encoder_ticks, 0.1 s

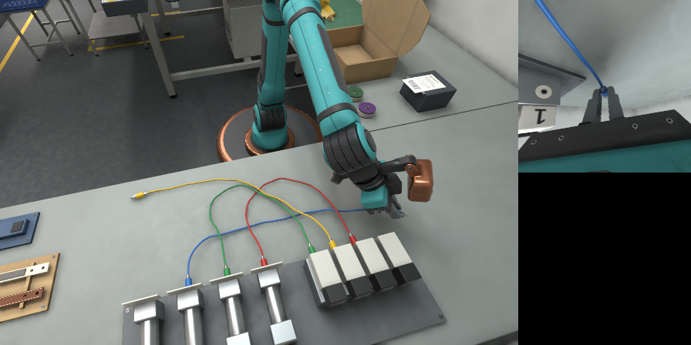R joints -16 5 104 44 55 -80, 707 322 58, 16 64 -75, -97 25 0, 13. Camera 1035 35 625, -60 -6 -80, -7 100 -3
1862,2108,3232,2546,2678,1138,13

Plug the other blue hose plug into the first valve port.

1856,2076,3262,2511,2585,1264,0
